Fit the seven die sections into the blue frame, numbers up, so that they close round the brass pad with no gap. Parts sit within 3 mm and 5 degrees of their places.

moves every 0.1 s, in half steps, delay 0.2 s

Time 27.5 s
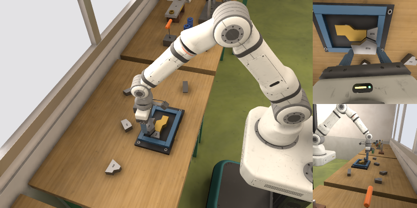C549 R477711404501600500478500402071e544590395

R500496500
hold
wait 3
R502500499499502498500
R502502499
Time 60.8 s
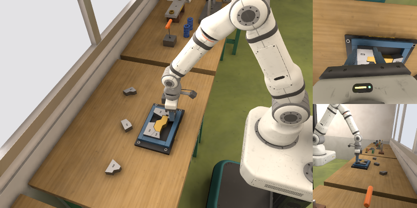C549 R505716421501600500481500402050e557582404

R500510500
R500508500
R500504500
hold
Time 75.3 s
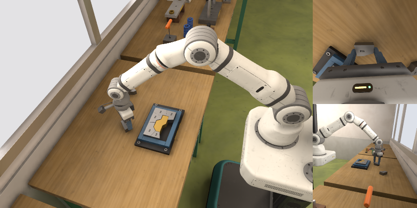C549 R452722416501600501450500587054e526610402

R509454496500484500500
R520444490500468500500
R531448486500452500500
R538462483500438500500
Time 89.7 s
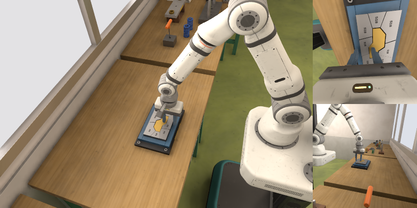C549 R501716411501600500406501534039e555583399

R500496500
R500492500
R502480499
R502460499
R508438499
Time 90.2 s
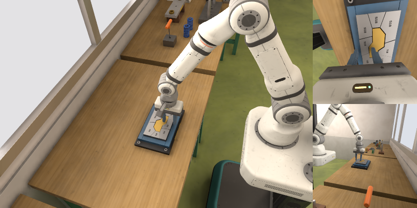C549 R501715411501600500406501534039e555583399

R516422498
R530414495
R545412489
R553420488
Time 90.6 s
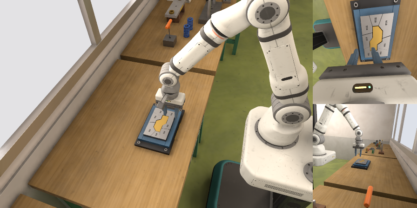C549 R505699411500600500406500534039e569575396

R549434489
R538456492
R522476496
R510490498
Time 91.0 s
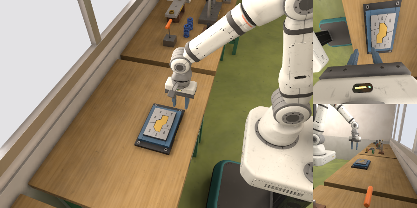C549 R514686408500600500406500534039e583570392

hold
hold
hold
hold
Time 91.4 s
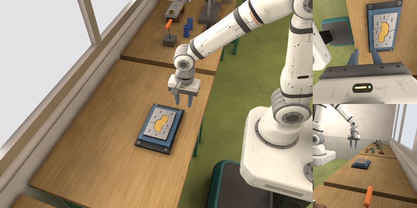C549 R516684408501600500406501534039e588569391

hold
hold
hold
hold
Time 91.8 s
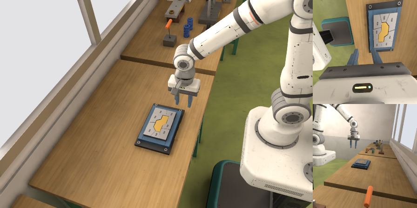C549 R516684408501600500406501534039e588569391

hold
hold
hold
hold
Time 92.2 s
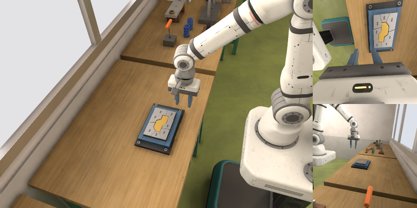C549 R516684408501600500406501534039e588569391

done
